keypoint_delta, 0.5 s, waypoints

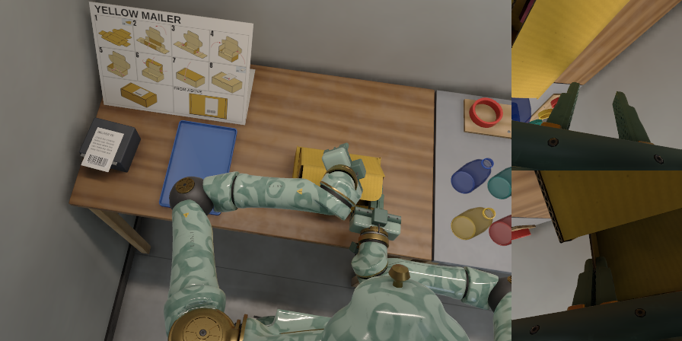R 311 1064 361, 20 18 96, -98 -5 21, 2. L 218 949 397, 30 68 66, -40 -54 74, 44. Base. Camera 1179, 1 93 36, 100 -1 0

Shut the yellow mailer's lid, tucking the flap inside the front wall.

R500500501496502500505502498 L544485540524590389461541349 B500500500
